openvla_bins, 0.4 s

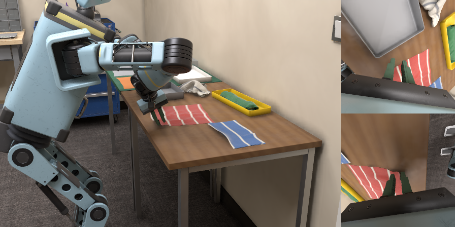R -42 29 1625, 31 77 55, -88 45 -13, 16. L -71 -127 1880, 43 82 39, 86 -24 -45, 19. Base. Camera 1381, -1 -94 -34

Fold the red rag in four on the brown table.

130 122 107 124 124 140 37 136 123 125 133 153 177 50 128 128 128
